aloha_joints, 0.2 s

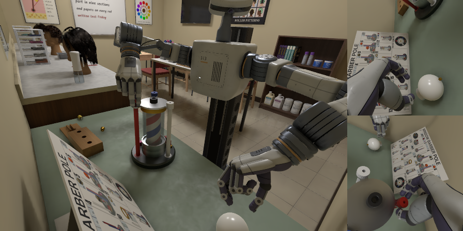R joints 105 29 -93 91 94 -59 15, 589 -9 249, 0 -1 -100, 65 76 0, 29, tips 15 25 124, 24 68 126, 6 69 126, -10 40 66, -21 39 59. L joints 78 68 -76 84 108 -56 -70, 619 391 135, 36 13 -92, -33 94 1, 33, tips 15 -23 124, 23 -71 125, 6 -71 125, -10 -40 66, -21 -39 59. Torso joints 574. Base. Camera 932 446 470, -69 -58 -44, -66 75 5
[1.365, 1.189, -1.330, 1.467, 1.880, -0.972, -1.213, 0.35, 0.015, -0.023, 0.124, 0.023, -0.071, 0.125, 0.006, -0.071, 0.125, -0.010, -0.040, 0.066, -0.021, -0.039, 0.059, 1.841, 0.498, -1.620, 1.583, 1.647, -1.024, 0.259, 0.30, 0.015, 0.025, 0.124, 0.024, 0.068, 0.126, 0.006, 0.069, 0.126, -0.010, 0.040, 0.066, -0.021, 0.039, 0.059, 0.574, 0.000, 0.000, 0.000]

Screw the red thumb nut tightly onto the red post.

[1.364, 1.190, -1.330, 1.466, 1.881, -0.970, -1.215, 0.35, 0.016, -0.022, 0.124, 0.023, -0.071, 0.125, 0.006, -0.071, 0.125, -0.010, -0.040, 0.066, -0.021, -0.039, 0.059, 1.757, 0.470, -1.529, 1.417, 1.927, -1.107, -0.351, 0.30, 0.015, 0.025, 0.124, 0.024, 0.068, 0.126, 0.006, 0.069, 0.126, -0.010, 0.040, 0.065, -0.021, 0.039, 0.060, 0.574, 0.000, 0.000, 0.000]
